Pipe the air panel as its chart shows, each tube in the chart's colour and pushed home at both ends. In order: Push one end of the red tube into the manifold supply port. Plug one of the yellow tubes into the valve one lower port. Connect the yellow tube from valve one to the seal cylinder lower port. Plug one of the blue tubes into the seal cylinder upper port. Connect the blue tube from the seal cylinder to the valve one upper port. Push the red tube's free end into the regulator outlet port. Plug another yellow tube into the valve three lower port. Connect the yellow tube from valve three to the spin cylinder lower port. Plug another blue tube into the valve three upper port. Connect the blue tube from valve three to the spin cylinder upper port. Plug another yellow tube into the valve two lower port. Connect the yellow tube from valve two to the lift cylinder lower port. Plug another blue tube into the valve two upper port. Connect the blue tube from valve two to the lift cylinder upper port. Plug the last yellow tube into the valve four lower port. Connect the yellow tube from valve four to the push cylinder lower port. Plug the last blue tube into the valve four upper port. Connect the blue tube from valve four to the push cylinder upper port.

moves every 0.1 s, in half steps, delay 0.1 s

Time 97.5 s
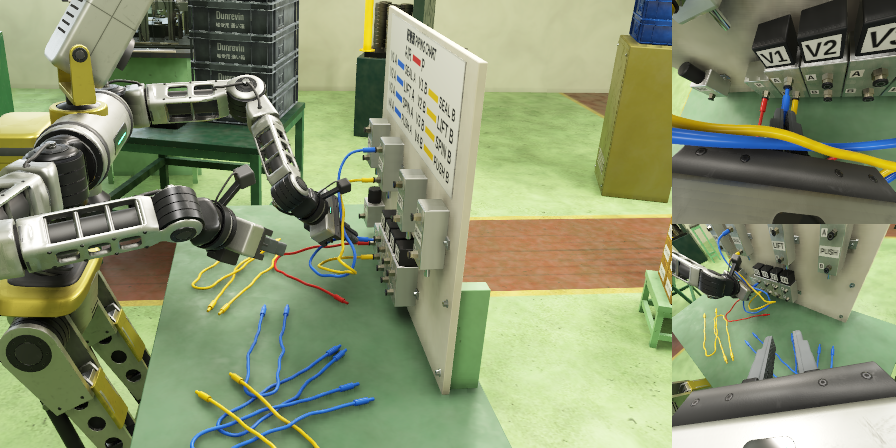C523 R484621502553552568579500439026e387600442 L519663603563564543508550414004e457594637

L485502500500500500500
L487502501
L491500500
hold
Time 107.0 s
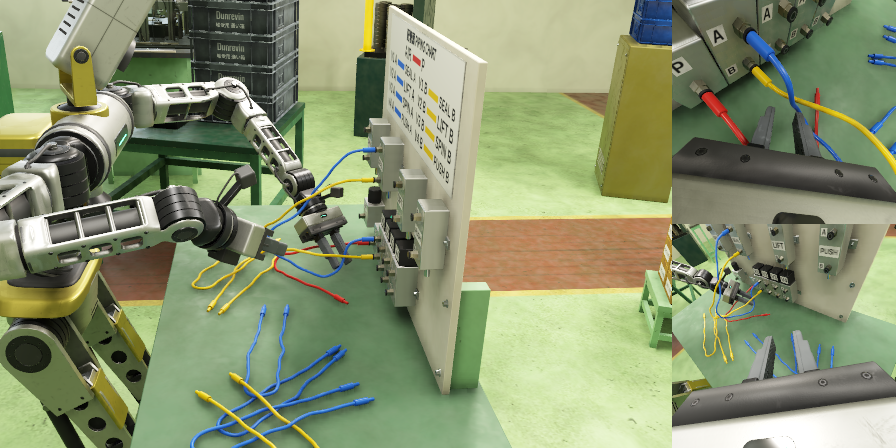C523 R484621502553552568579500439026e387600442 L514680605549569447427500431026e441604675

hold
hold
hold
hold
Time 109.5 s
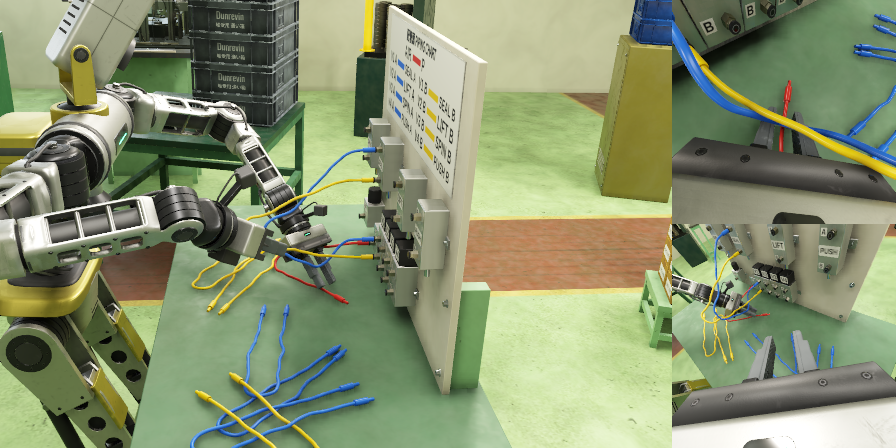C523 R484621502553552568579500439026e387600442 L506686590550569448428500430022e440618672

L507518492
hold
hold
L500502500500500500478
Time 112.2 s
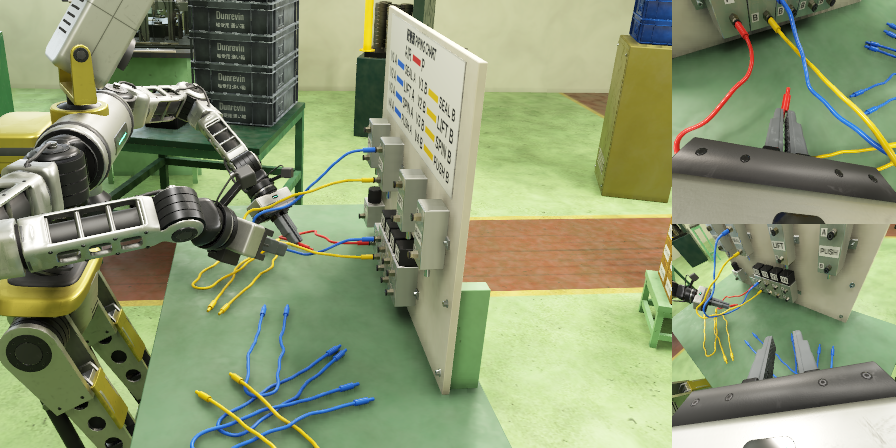C523 R484621502553552568579500439026e387600442 L488672623561569461445500416004e410611696

L546478617500434500500e488496503
L549486614499436498500e502498499
L553500597501446497500e521502493
L555514574502458499500e535512486
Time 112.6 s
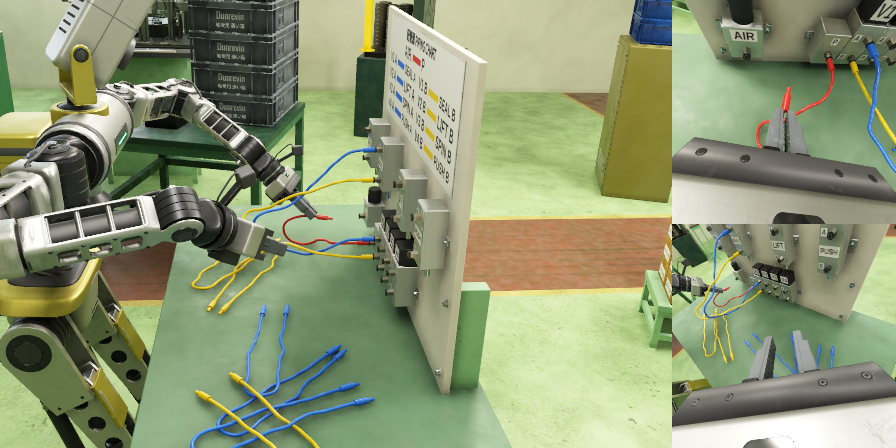C523 R484621502553552568579500439026e387600442 L497667647572569492490500400004e405610697

L553524544500476500500
L543528518500490500500
L524520505
hold
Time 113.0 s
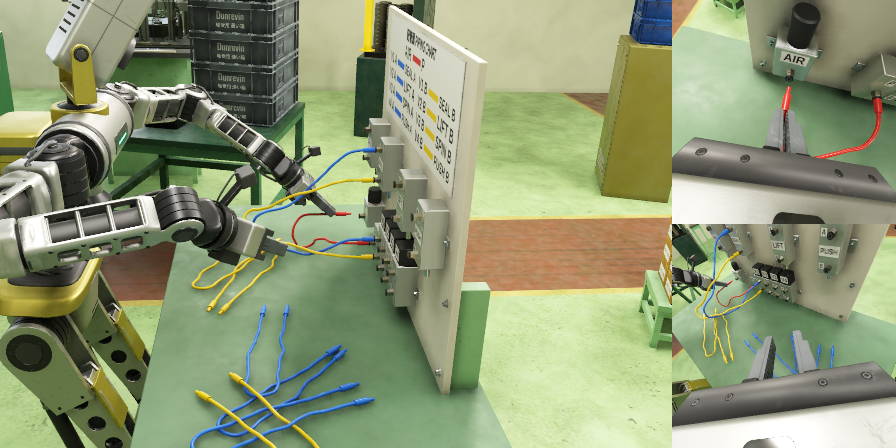C523 R484621502553552568579500439026e387600442 L508671658572569508511500401004e412613694

hold
hold
hold
hold
hold
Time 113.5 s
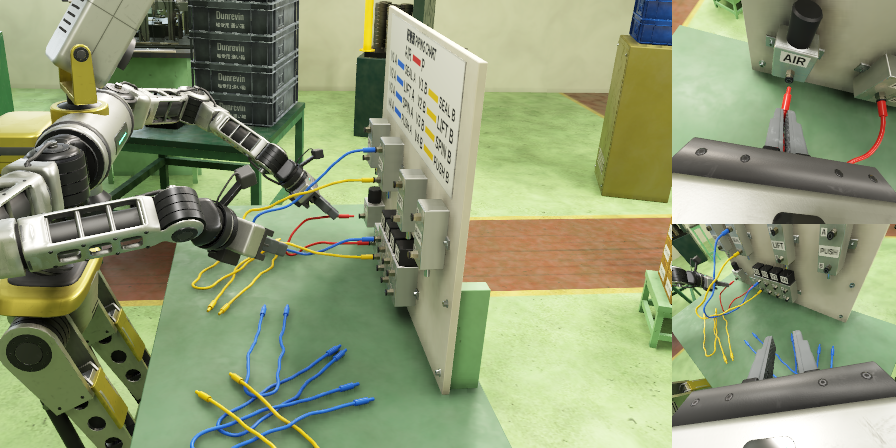C523 R484621502553552568579500439026e387600442 L509672658572569508511500401004e413613694

L510500502499498503500
L517498503499494503500
L516498502
L513500501
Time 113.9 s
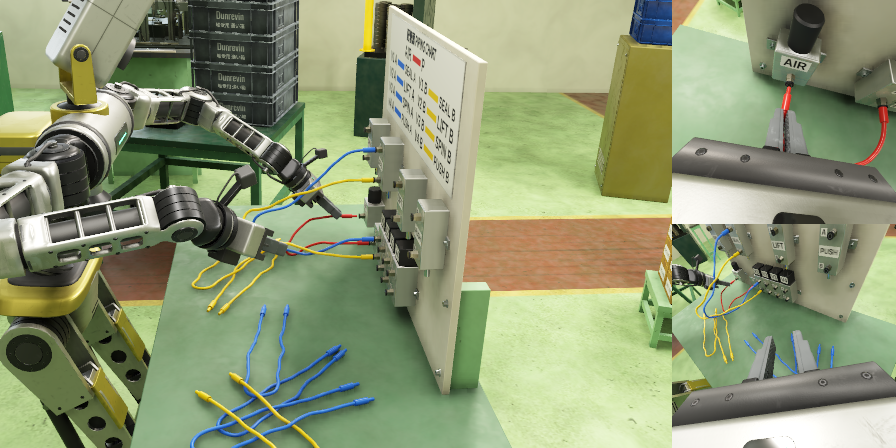C523 R484621502553552568579500439026e387600442 L512672659571570510514500401004e415613693

L514500502
L514498502
L512498501
hold
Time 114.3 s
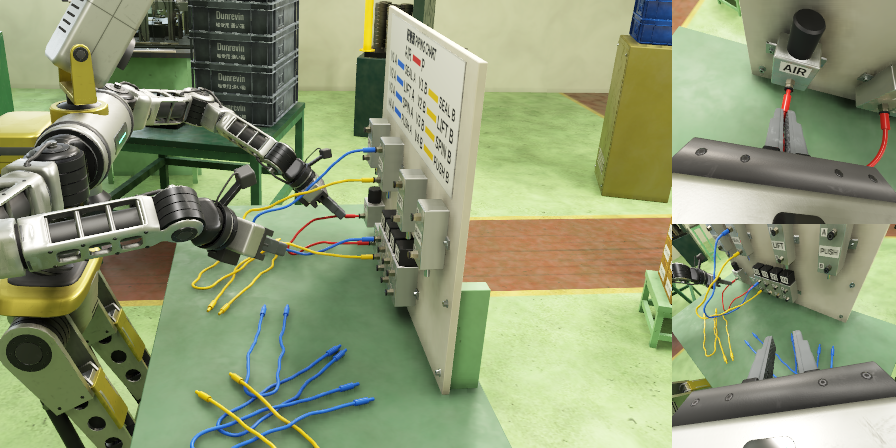C523 R484621502553552568579500439026e387600442 L514672659571570510514500401004e417614692

L507498501
hold
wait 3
L515498504502502495500
L524496505
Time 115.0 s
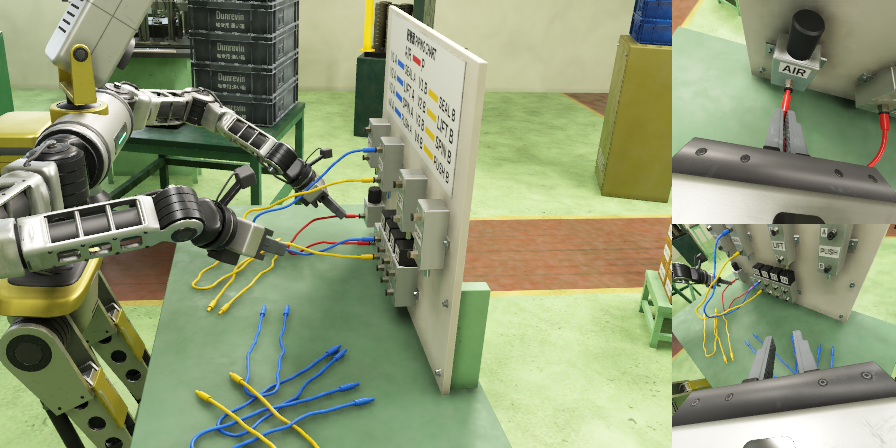C523 R484621502553552568579500439026e387600442 L514672659571570510514500401004e417614692

L533494505502500495500
L537492505501500493500
L538490507
L538492507500502491500
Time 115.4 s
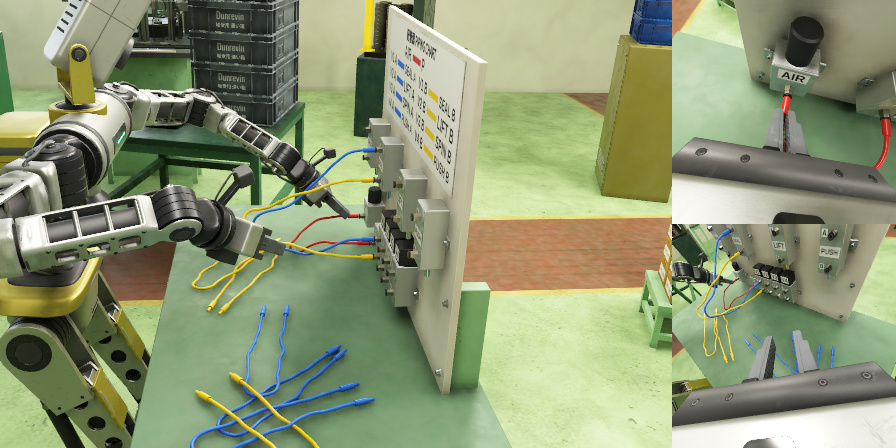C523 R484621502553551568579500439026e387600442 L517672659571570510513500401004e419614691

hold
L534492507502500490500
hold
L531494506
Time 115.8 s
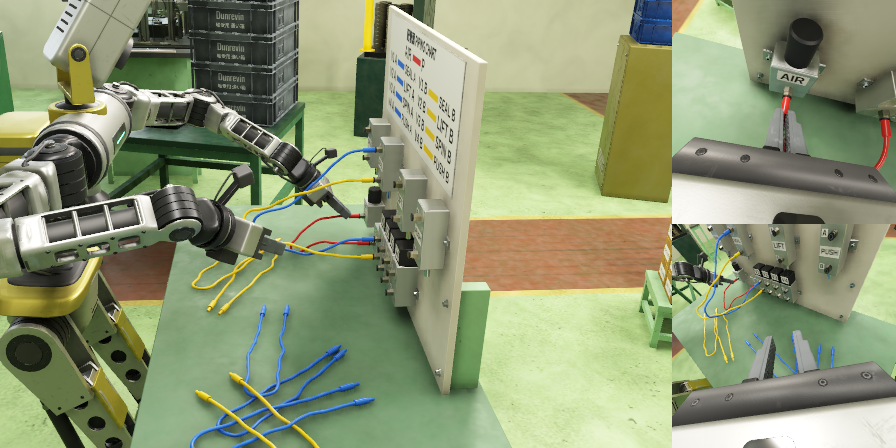C523 R483621502553551568579500439026e387600442 L517672659571570510513501401004e419614690

L520496504501500493500
L505498502500498496500
L496500500499498498500e495494504
L490500498498500501500
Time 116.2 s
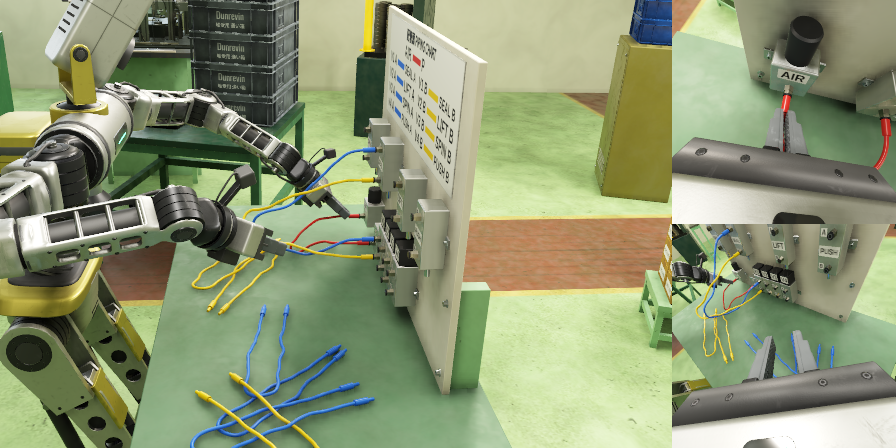C523 R484621502553552568579500439026e387600442 L516672659571570510514500401004e419614691

L490500498
L495500498500500500500
L499500498
L502500499500500500500
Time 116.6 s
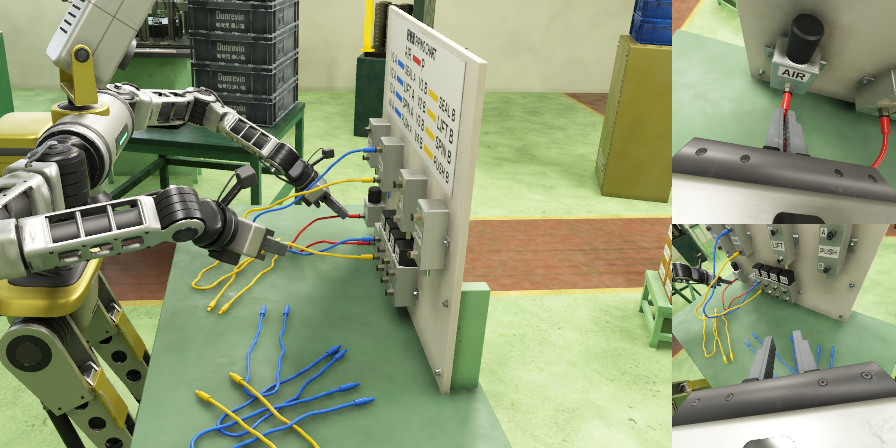C523 R484621502553552568579500439026e387600442 L515672659571570510514500401004e418613692

hold
L500500500
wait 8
L498498501
hold
hold
L498500501500500500522
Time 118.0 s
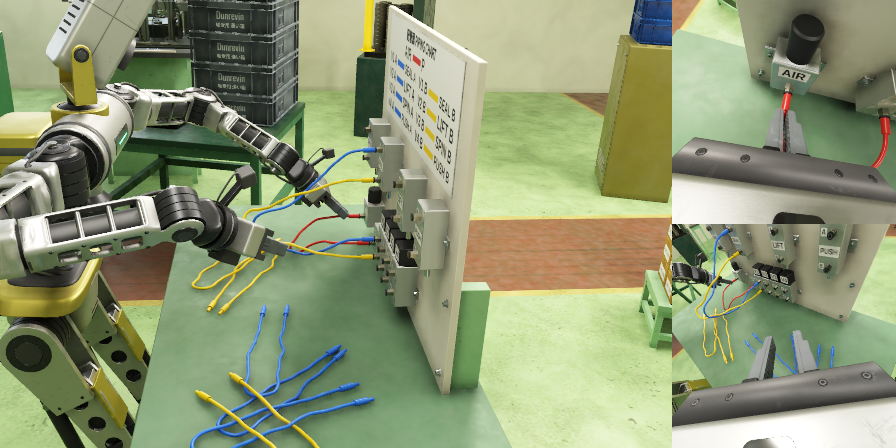C523 R484621502553552568579500439026e387600442 L515672659571570510514500401004e418613691

hold
hold
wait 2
L499498498
L497494497
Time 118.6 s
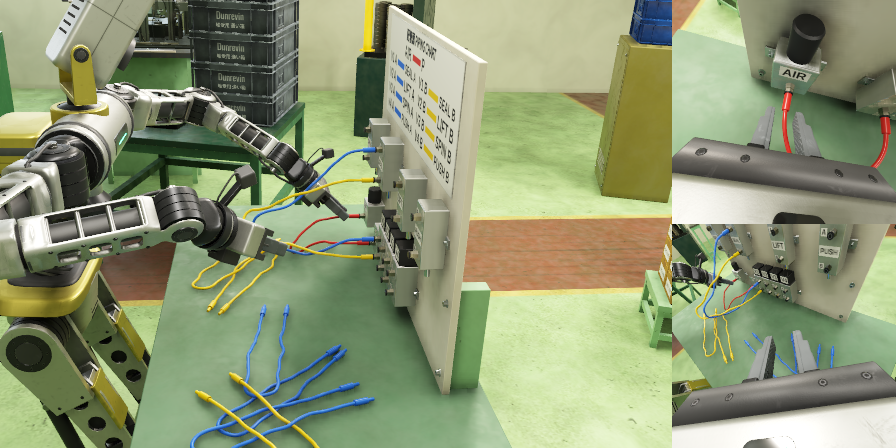C523 R484621502553552568579500439026e387600442 L515672659571570510514500401026e418613691

L479478496
L461458496
L453434493
L456414491
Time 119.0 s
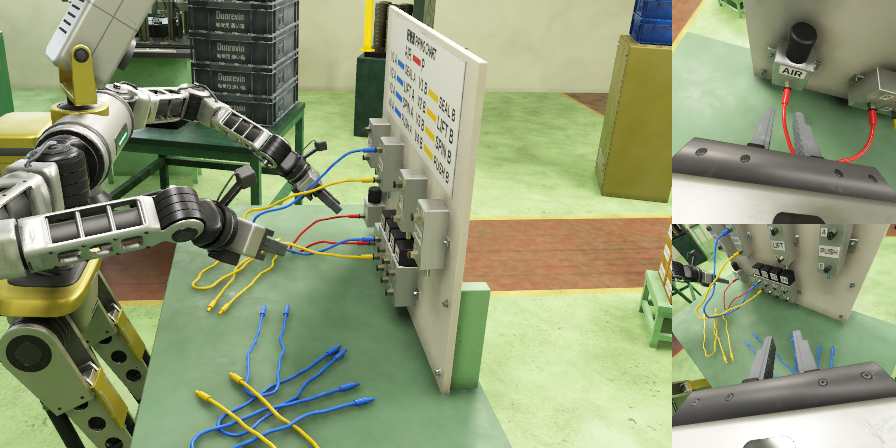C523 R484621502553552568579500439026e387600442 L509665658571570510514500401026e414611694

L473396493
L487382495e488462508
L487378495499506498500e485460507
L474382496500514496500e466466513
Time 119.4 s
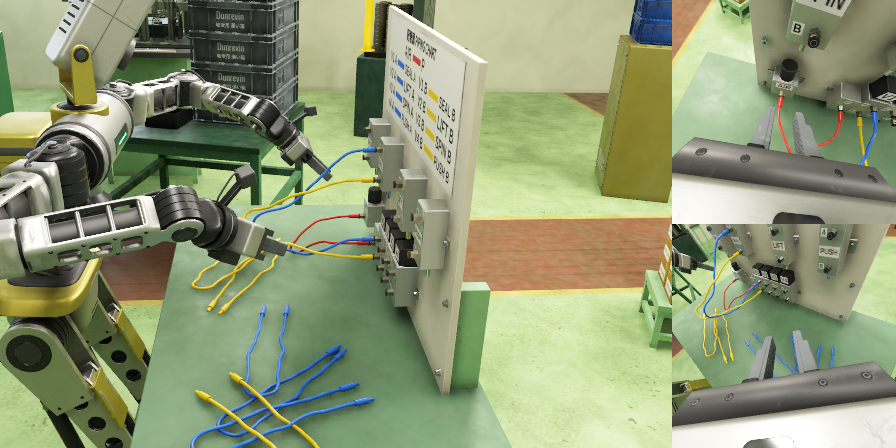C523 R484621502553552568579500439026e387600442 L504642657571569509513500401026e409604697

L447398504501526493500e426476516
L420418508500540491500
L401444510499550487500
L393466511498554486500
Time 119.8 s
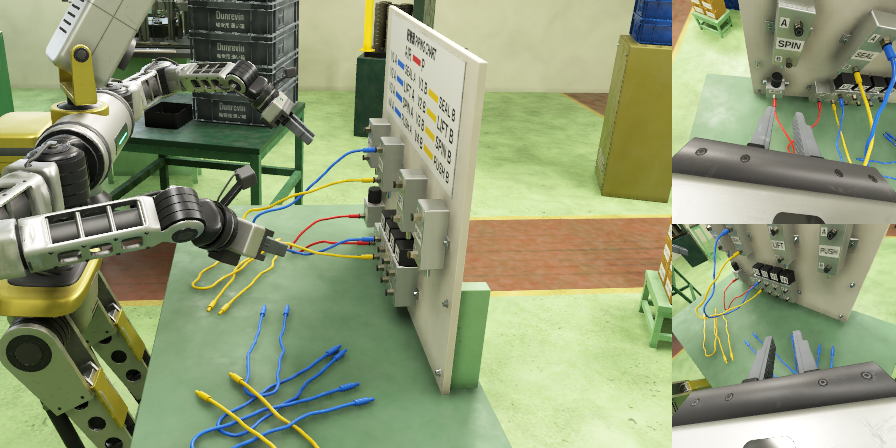C523 R484621502552552568579500439026e387600442 L490621658575565492490500401026e393599700

L403486513496554486500
Re499500498 L418500513494550487500e388514476
Re499500498 L433510513492546488500e421524476
L453520512493542490500e455524483
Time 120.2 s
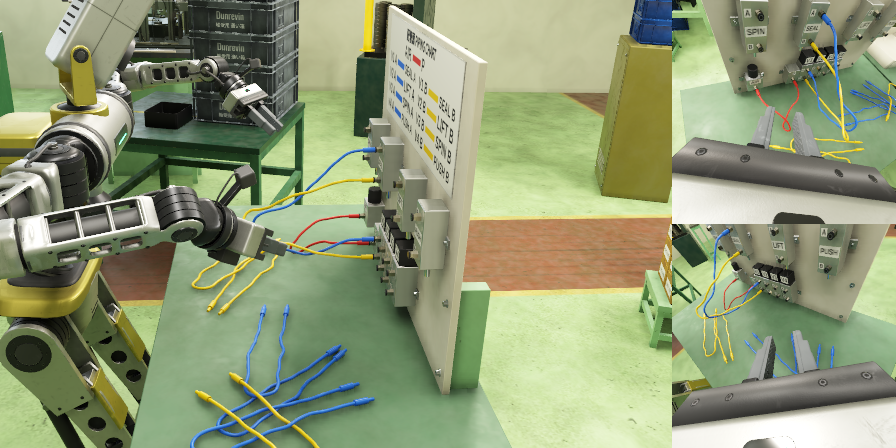C523 R484621502553552568579500439026e387600442 L470619660573557461453500412026e363600698

Re499498498 L473526512494534492500
L490518507498518495500
L496508502499506498500
hold
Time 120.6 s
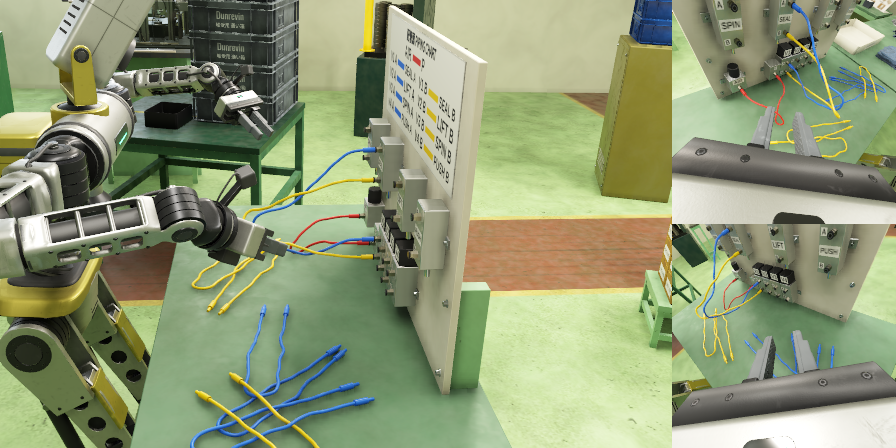C523 R484621502553552568579500439026e387600442 L465622662567551446437500423026e357604696

R502500510
R511500534498496501500
R516500565495494502500
R514504595494492505500
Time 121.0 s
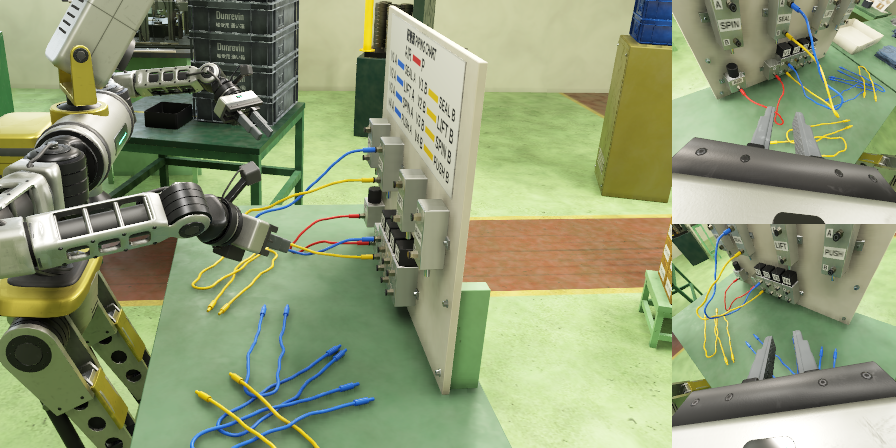C523 R486621507551553568580500440026e390599442 L465622662566551446437500423026e357604696

R510506614494492505500
R498510622494492505500
R487514622494492505500
R480516621494492505500e602496531 Le498500501
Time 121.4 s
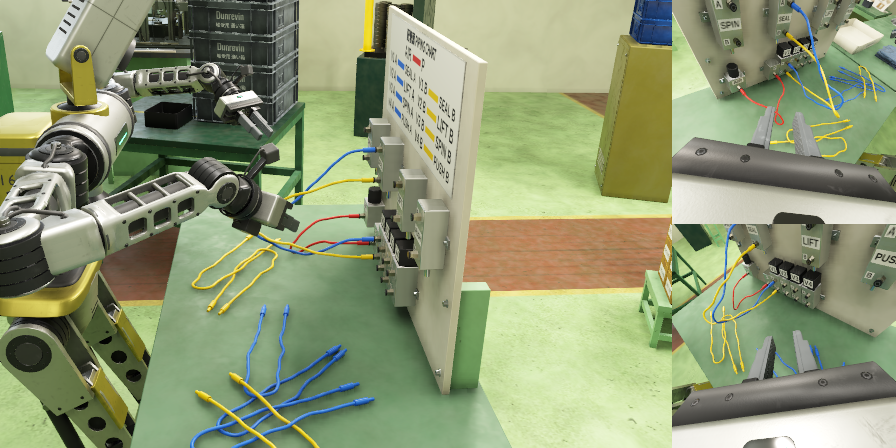C523 R487623532544558568584500445026e409599443 L465622662566551446437500423026e357604696

R476516621493494503500
R470518619495494502500
R465520617495494504500
R464520615495494504500
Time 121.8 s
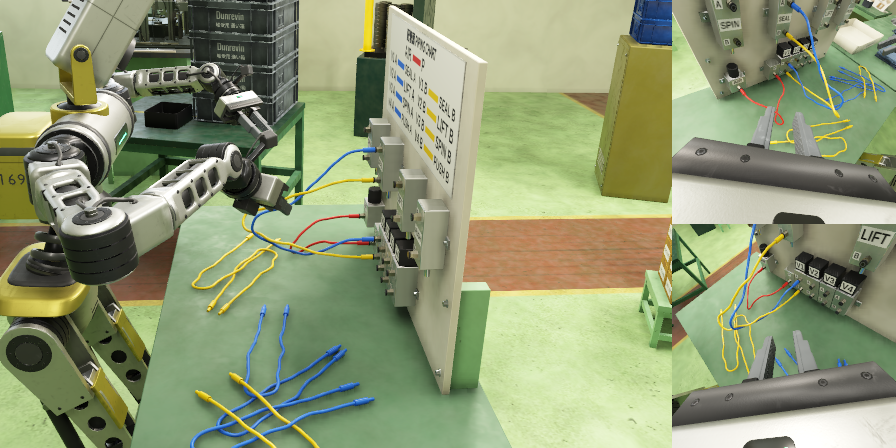C523 R481627558539563567587500450026e432599451 L465622662566551446437500423026e357604696

R462522616495494502500e603498596
R461522617495494502500e595496608
R458520616495494502500
R455522615495494504500
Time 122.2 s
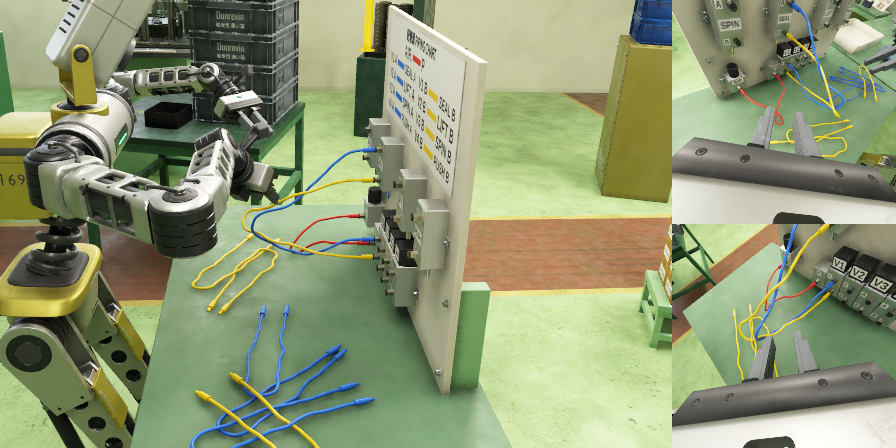C523 R473631584535566566589499454026e455599472 L465623662566551446437500423026e357604696

R455522615495494504500
R455524615495494502500e540502633
R455524615495494502500
R460528615495494502500
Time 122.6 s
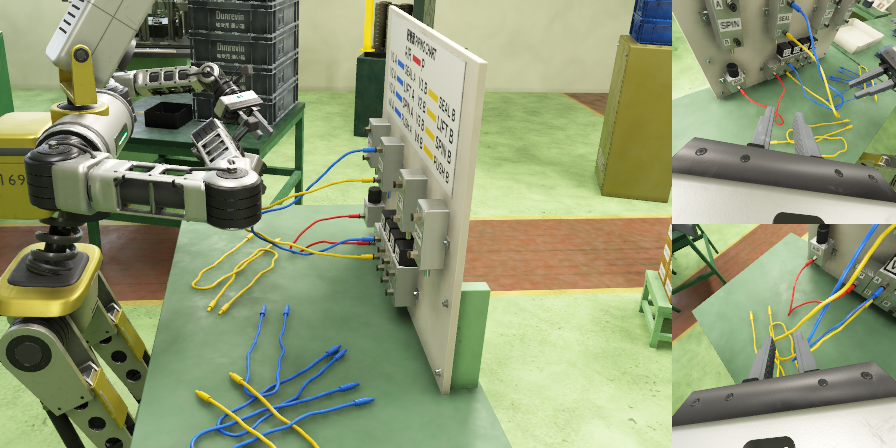C523 R464637609530570565591500458026e468600500 L465622662566551446437500423026e357604696

R463534613495492502500
R470542612496492502500
R479552608496494502500e479520608
R494566599496496502500
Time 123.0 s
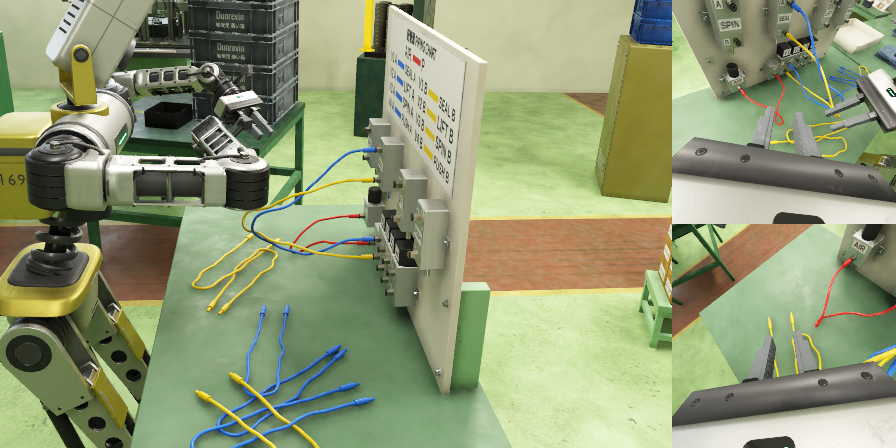C523 R457645634526573563593500463026e468604528 L465622662566551446437500423026e357604696

R511580587498496501500
R530594567
R541600543
R538598502
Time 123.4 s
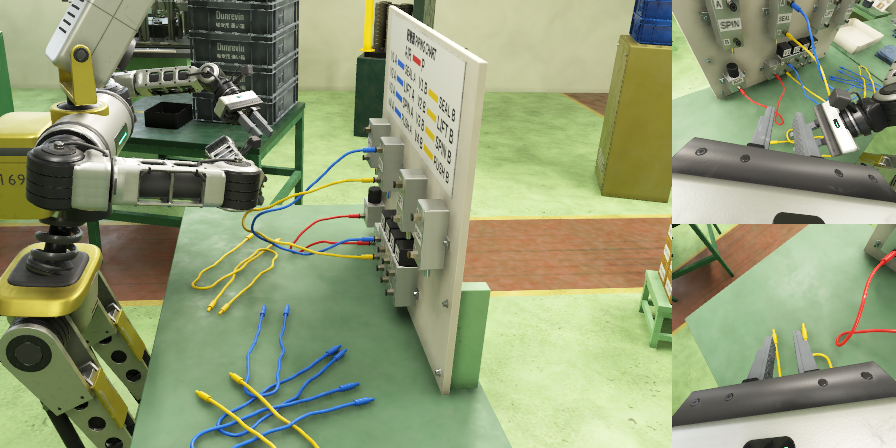C523 R460663651524574562593500464026e462612546 L465623662566551446437500423026e357604696

R527586468
R515560447
R500532447e514512454
R499512468
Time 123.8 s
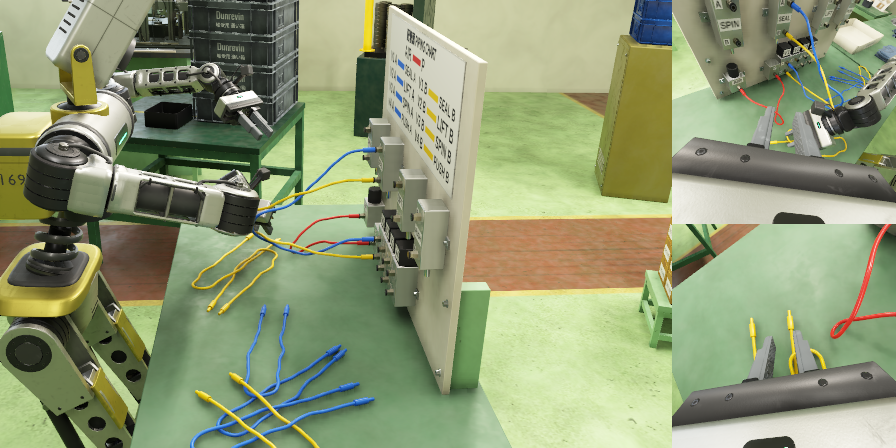C523 R464679644524574563593500464026e461622541 L465622662566551446437500423026e357604696

hold
hold
hold
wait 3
R486506517
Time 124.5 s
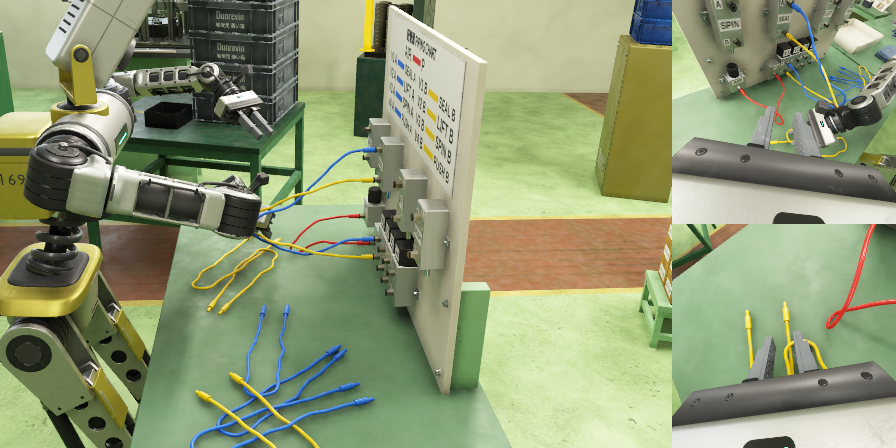C523 R464679642524574563593500464026e463622538 L465622662566551446437500423026e357604696

R469512534500502500500
R457516546
R454518549
R459522545500502500500
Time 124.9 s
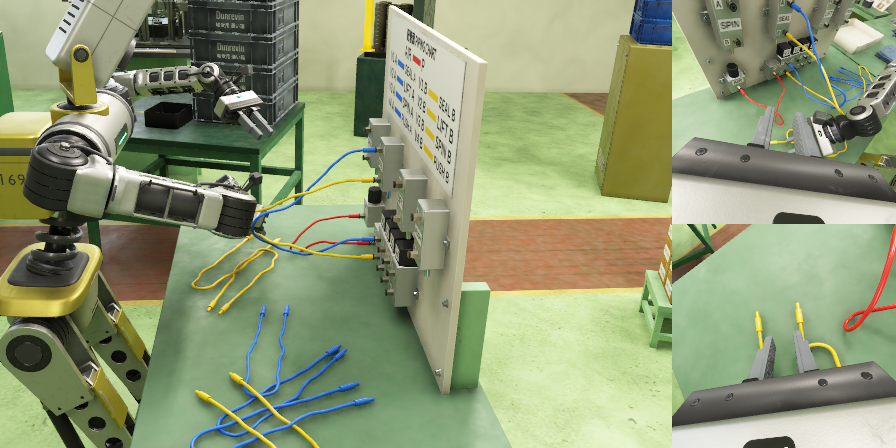C523 R459682648525574563593500464026e459625545 L465622662566551446437500423026e357604696

R470528536
R483530521
R494528511
R500516504
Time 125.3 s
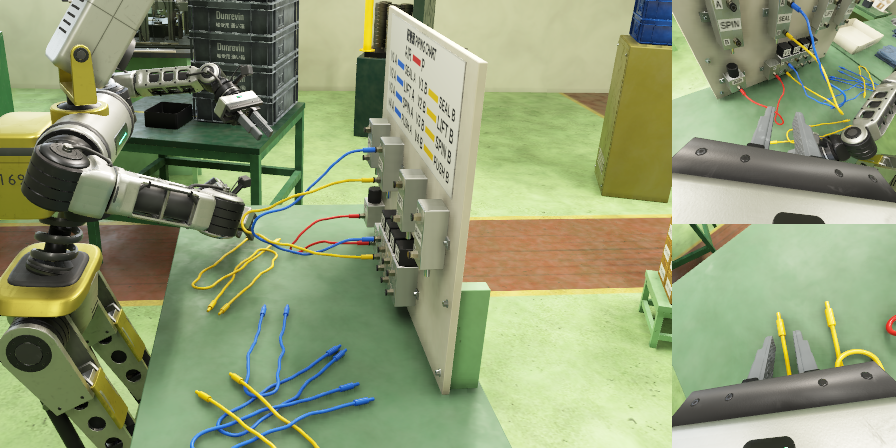C523 R452687656525574562593500463026e453629553 L465622662566551446437500423026e357604696

R500506500
hold
R502500499500500500474
hold
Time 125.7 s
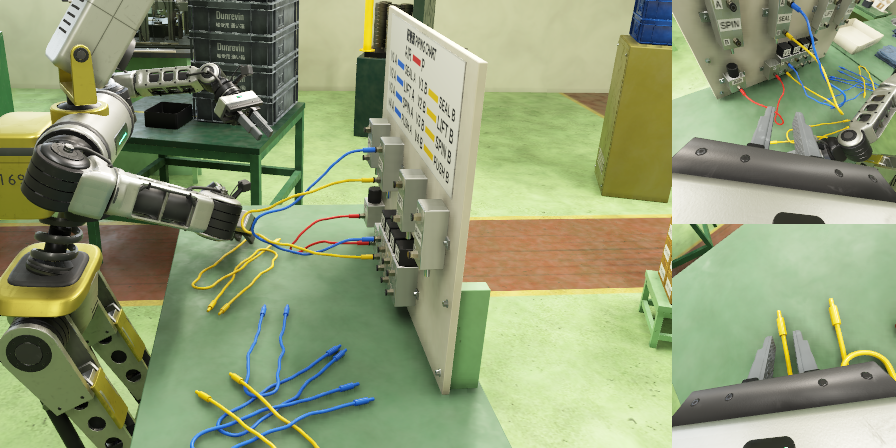C523 R452689657525574562593500463026e452630554 L465622662566551446437500423026e357604696

hold
hold
hold
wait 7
R497472493
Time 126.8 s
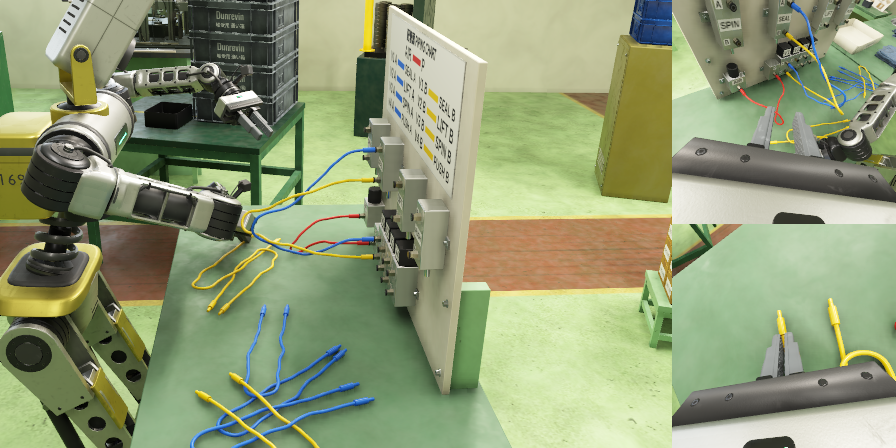C523 R452689657525574562593500463005e452630554 L465622662566551446437500423026e357604696

R493444484500504500500e523468487
R487426462498512501500
R482420440498522501500
R476422419500532500500
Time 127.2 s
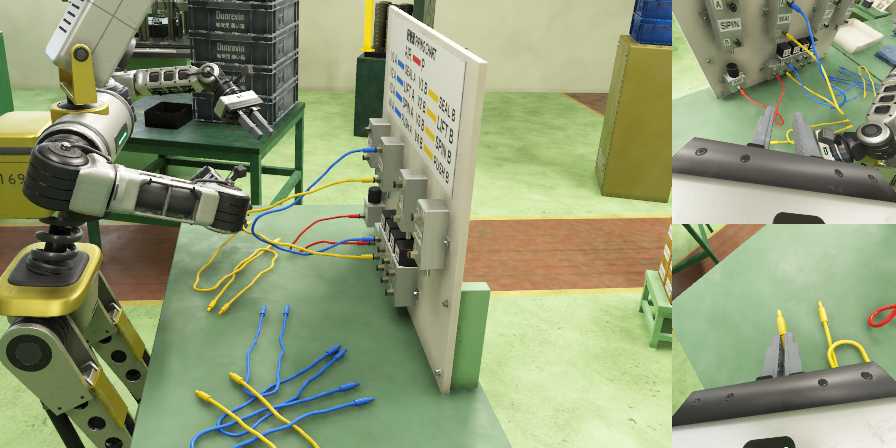C523 R450677650529574560590500457005e456625551 L465622662566551445437500423026e357604696

R473424407500540500500
R473424402500542500500
R475426401498542501500
R483426400498542501500e515456495
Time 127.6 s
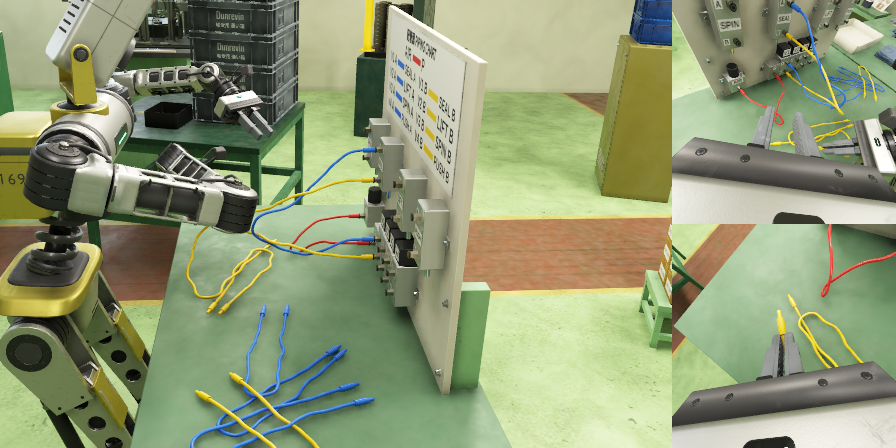C523 R444660630544574551575501434005e461622544 L465622662566551445437500423026e357604696

R493426398499544498500e524416496
R517434398497542499500e525390482
R545444401498540501500e524380456 Le498498501
R579466418498532501500e522406427
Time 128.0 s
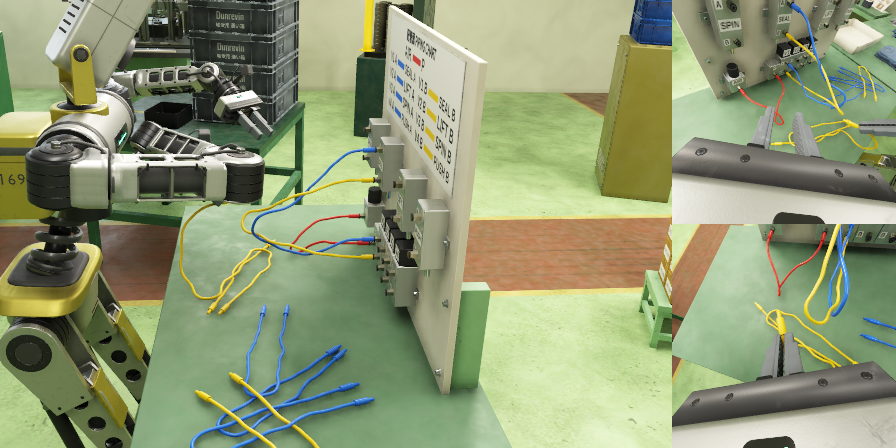C523 R445645609558574535551500414005e465606541 L465622662566551446437500423026e357604696

R604488438498524501500e520456408
R614508446500520500500e515494403
R615520448500520500500e510510410
R612532452500518500500e503516424
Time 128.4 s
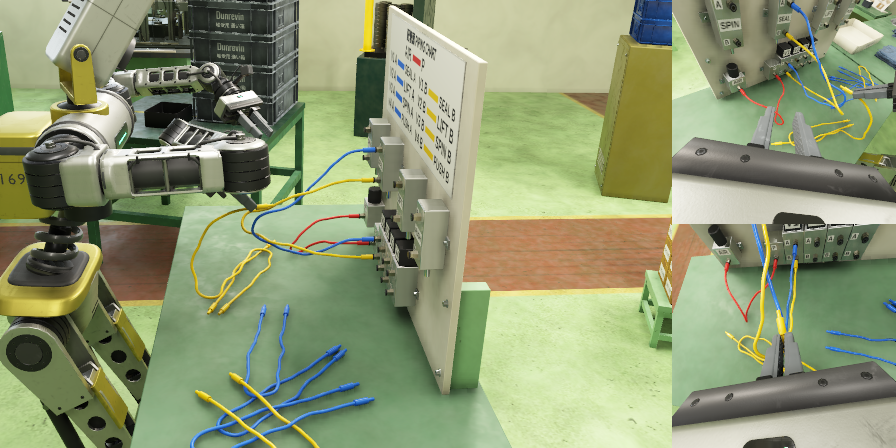C523 R467643595563574523535500406005e469594522 L465622662566551446437500423026e357604696

R608542453500516500500e499518430 L500500500
R605550455500516500500e497524444
R603556456500516500500e495530456 Le504506500
R598562455499516498500e495534465
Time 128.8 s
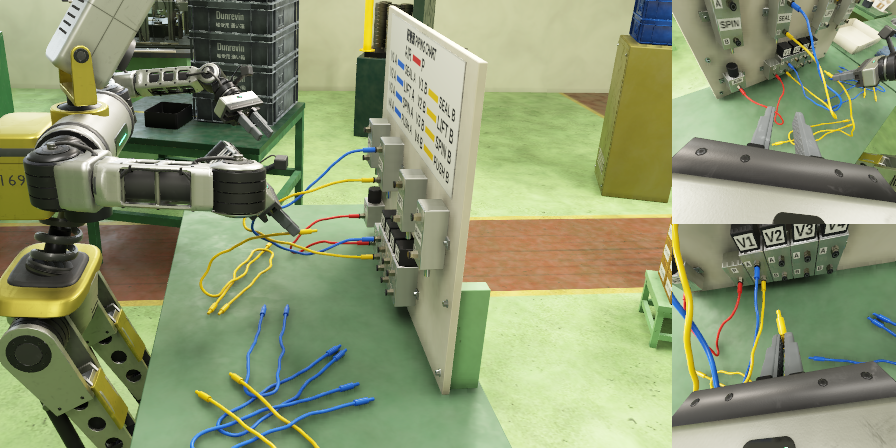C523 R491653584565575515522500403005e469599507 L465622662566551446437500423026e357604696

R593568458501514497500e496534476 Le502494499
R585564470502512499500e497532493
R576558483500508500500e499528507
R561548494
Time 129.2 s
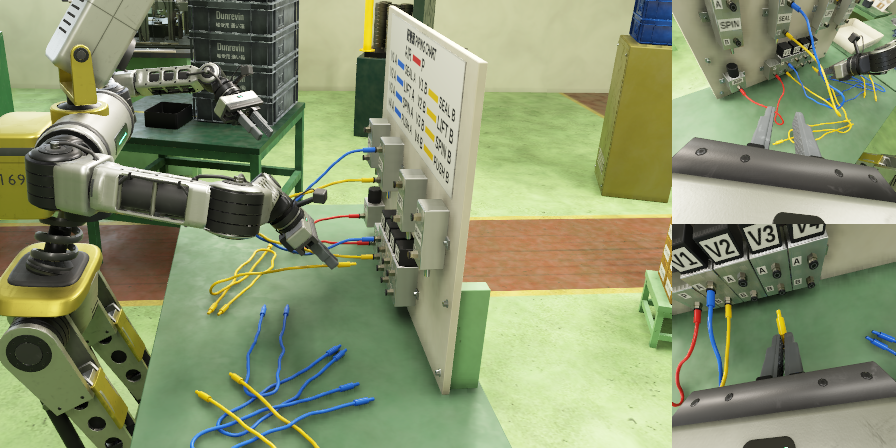C523 R511667576566574508512500401005e468606502 L465622662566551446437500423026e357604696

R547536503
R524520505
hold
R499500503
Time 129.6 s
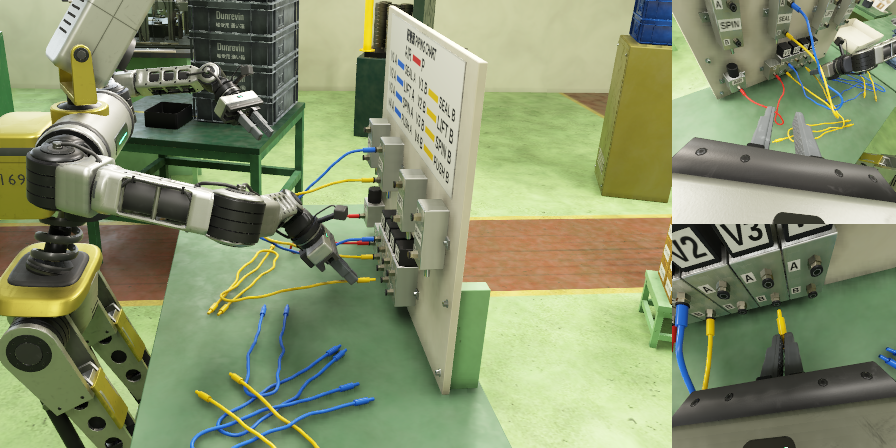C523 R519674576567574508512500401005e468610504 L465622662566551446437500423026e357604696

hold
hold
hold
hold
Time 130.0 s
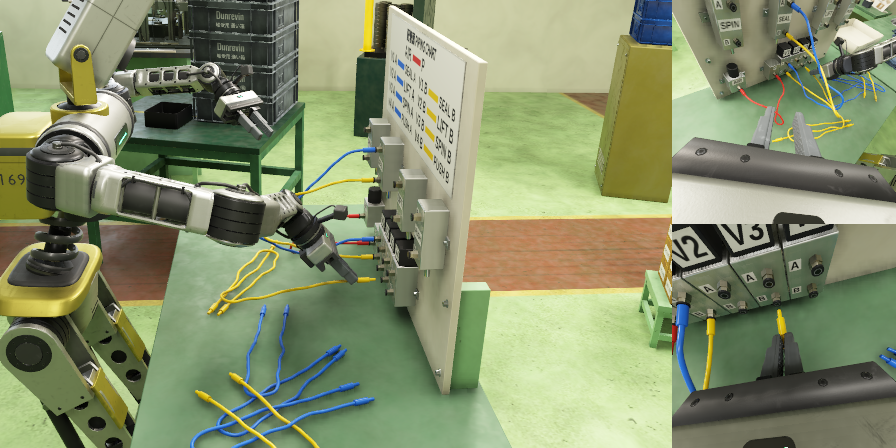C523 R519674576567574508512500401005e468610505 L465622662566551446437500423026e357604696

hold
R507500501
R514502502
R517502503501500502500
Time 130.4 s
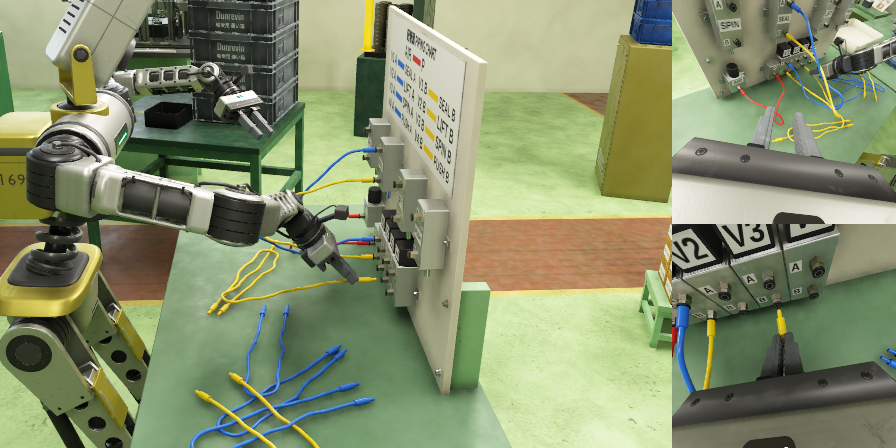C523 R520674576567574508512500401005e468610505 L465622662566551446437500423026e357604696

R514500502
R515498500
R515498500499500498500
R513498499
